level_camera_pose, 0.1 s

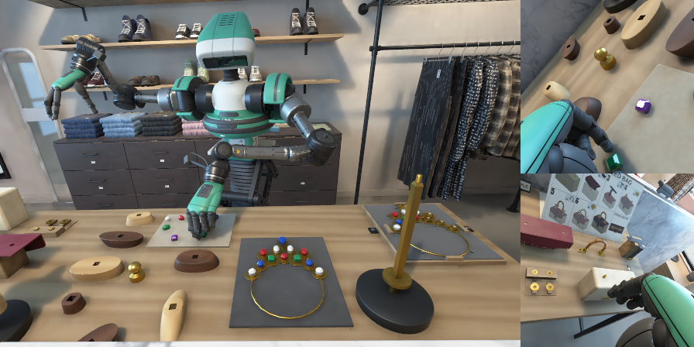R -614 110 844, 0 100 0, -61 0 -79, 96, tips 15 -12 123, 21 106 124, 4 106 125, -13 107 122, -28 104 102. L -169 400 574, -1 100 0, 39 0 92, 13, tips 16 -27 124, 15 -66 125, 6 -44 74, -10 -40 66, -22 -39 59. Base. Camera 421, -1 38 93, 100 3 0
R347527461500600500439500421096t500500500i500500500m500500500r500500500l500500500 L458600394499600500539500592013t500500500i500500500m500500500r500500500l500500500 B500500500

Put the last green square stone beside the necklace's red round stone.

L458600394500600500539500592012t500498500i500502500r500500499
